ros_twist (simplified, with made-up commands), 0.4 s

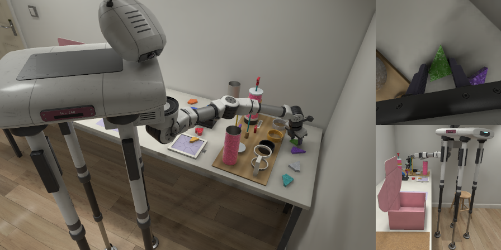R 997 149 21, 35 11 -93, 29 -96 0, 43. Base. Camera 161 -834 1003, 17 77 -61, 98 -21 0

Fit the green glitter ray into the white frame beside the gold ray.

twist: {linear: {x: -0.021, y: -0.003, z: 0.068}, angular: {x: -0.01, y: 0.00, z: 0.08}}
gripper: {position: 0.037}
cmd_vel: {linear: {x: 0.000, y: 0.000}, angular: {z: 0.000}}
